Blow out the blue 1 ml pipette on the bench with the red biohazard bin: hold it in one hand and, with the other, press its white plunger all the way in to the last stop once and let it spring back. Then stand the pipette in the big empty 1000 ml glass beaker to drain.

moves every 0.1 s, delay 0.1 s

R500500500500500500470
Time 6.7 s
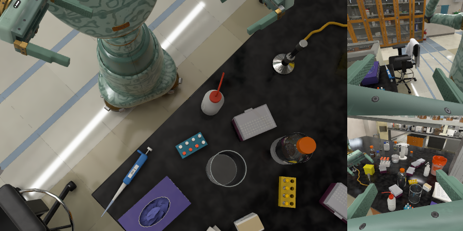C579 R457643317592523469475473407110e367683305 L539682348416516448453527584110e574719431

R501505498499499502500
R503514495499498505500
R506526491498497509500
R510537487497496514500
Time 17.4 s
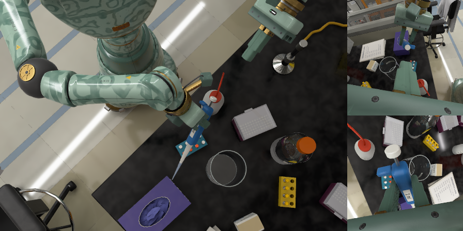C579 R522709288551584484556453432023e425678308 L545681318451557434448541575000e581696409

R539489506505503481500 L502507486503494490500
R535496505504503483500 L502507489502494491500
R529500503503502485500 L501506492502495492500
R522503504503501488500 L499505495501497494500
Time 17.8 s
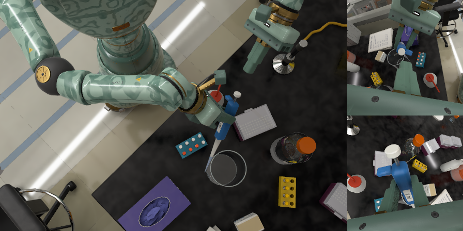C579 R538704289570570486539446426023e432685312 L546684312465565433448546572000e580693403

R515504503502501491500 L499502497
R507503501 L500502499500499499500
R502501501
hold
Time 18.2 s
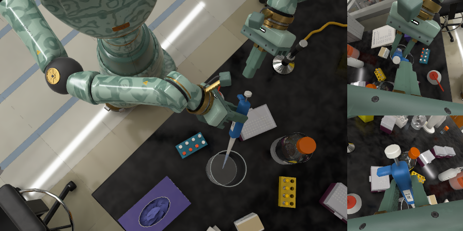C579 R545706290579560487531444423023e434691314 L546686310471568432448548571000e580692402

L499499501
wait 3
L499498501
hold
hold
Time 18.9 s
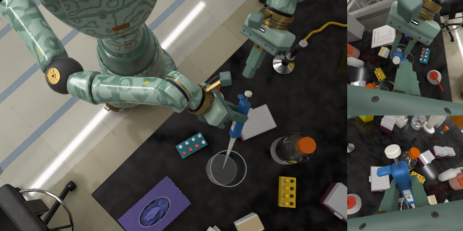C579 R546706290579560487531444424023e435691314 L546685310471568432448548570000e580692402

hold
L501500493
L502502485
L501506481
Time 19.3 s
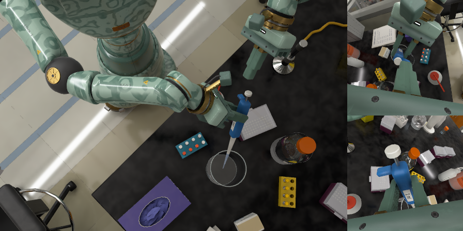C579 R545706291579560487531444424023e435691314 L546685309471568432448548571000e580692401

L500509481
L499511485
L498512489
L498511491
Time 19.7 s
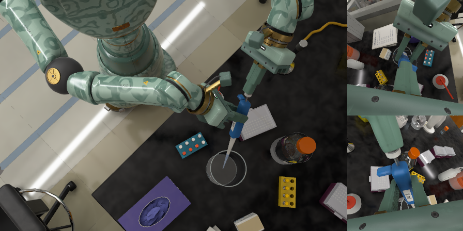C579 R545706290579561487531444424023e435691314 L546690301471568433448548571000e578693396

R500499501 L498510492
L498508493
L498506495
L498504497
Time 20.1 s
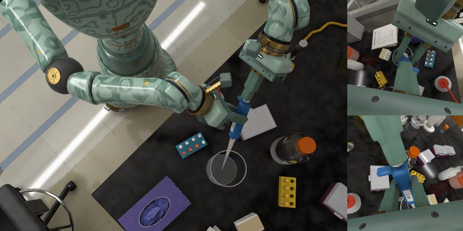C579 R545706290578561487531444423023e435691314 L546693298471568432448548570000e577695394

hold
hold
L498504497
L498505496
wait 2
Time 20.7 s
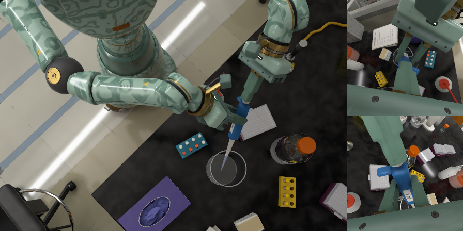C579 R545707289578561486531444423023e435691314 L546694298471568432448548570000e577695394

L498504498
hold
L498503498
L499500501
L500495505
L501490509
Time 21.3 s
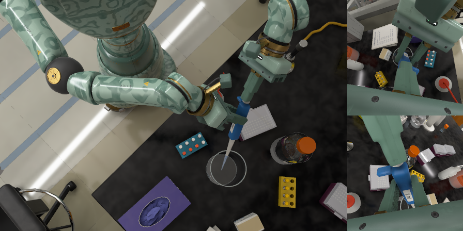C579 R545707290578561487531444423023e435691314 L546693298471568432448548571000e577695394

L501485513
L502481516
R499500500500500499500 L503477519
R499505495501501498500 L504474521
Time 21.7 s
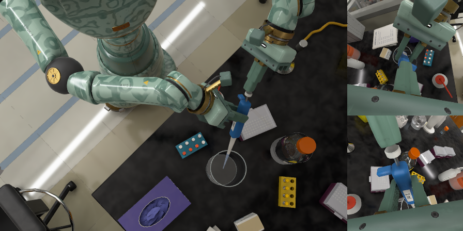C579 R546706290579560487531444424023e435691314 L547687304471568432448548570000e578693396

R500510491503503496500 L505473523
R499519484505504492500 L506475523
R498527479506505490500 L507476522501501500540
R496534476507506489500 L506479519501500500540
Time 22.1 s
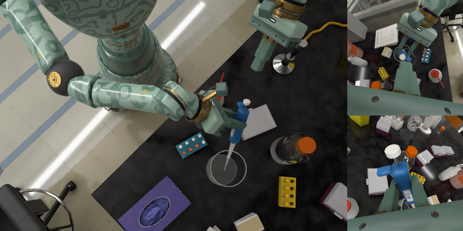C579 R545712285583555487523446419023e433696314 L550676313471568432448548570000e580687401

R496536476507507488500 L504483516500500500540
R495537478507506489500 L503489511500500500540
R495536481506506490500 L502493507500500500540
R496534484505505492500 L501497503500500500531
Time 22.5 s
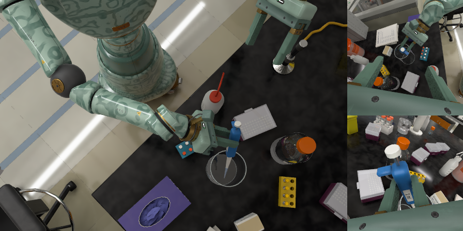C579 R544727276589542484508452413023e431710316 L552670319471568433448548571091e581683405

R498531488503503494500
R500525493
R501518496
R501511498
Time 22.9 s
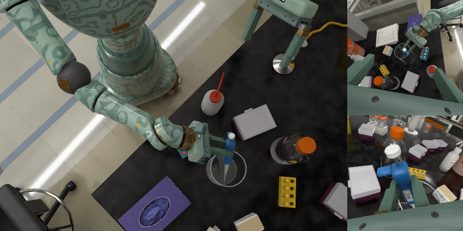C579 R543740271591537483501455411023e432717320 L552669319471568433448548571110e581683405

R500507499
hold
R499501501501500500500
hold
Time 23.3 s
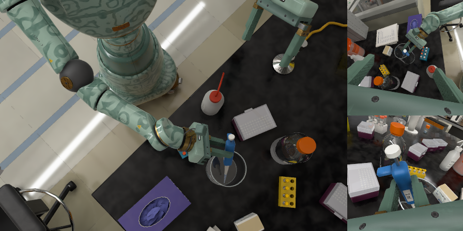C579 R543742271592536482501454411023e434717322 L552669319471568433448548571110e581683405

hold
R500501500502500501527
hold
hold
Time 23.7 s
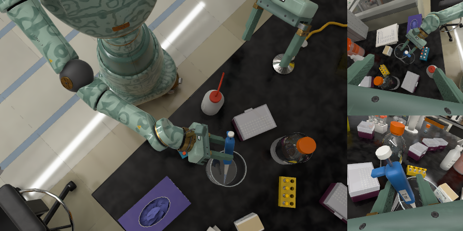C579 R543742271591537482501455411050e434717322 L552669319471568433448548571110e581683405

hold
R498498501
R495497501
R489495502
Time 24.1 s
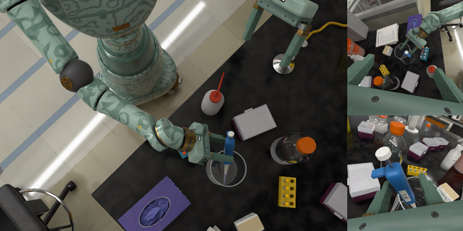C579 R543742271591537483501455410050e434717321 L552669319471568433448548571110e581683405

R482491503e475514493
R475487505e468515491
R471483506 L499499501
R470480507500500499540
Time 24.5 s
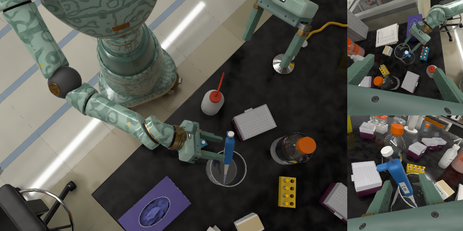C579 R535738272591537482501455411050e424722318 L552669319471568433448548571110e581683405

R473479506500500499540
R476480505500500500540
R482483504500499500527
R488487503
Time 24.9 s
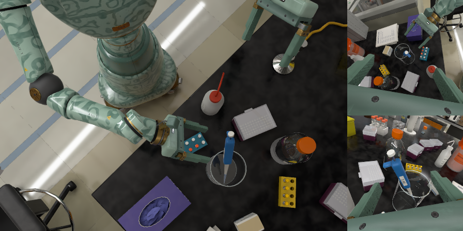C579 R524730275591537482500455411106e411724314 L552669319471568433448548571110e581683406

R494492502
hold
hold
R500500500
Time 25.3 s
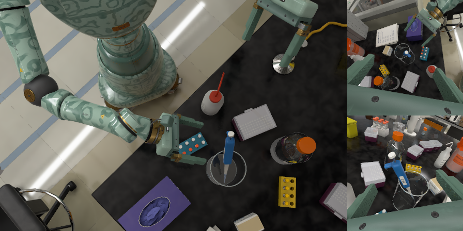C579 R522727275591537482501455411110e407723313 L552669319471568433448548571110e581683406

hold
hold
hold
hold
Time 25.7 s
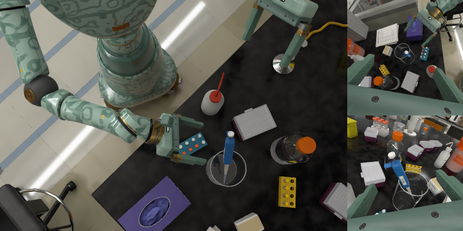C579 R522727275591537483501455411110e408723313 L552669319471568433448548571110e581683406

hold
hold
hold
hold
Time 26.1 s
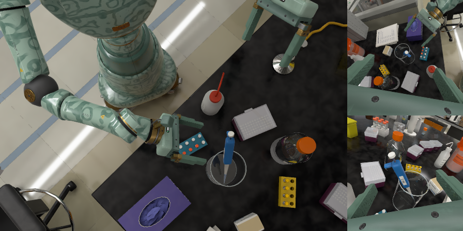C579 R522727275591537483501455411110e408723313 L552669319471568433448548571110e581683406

done
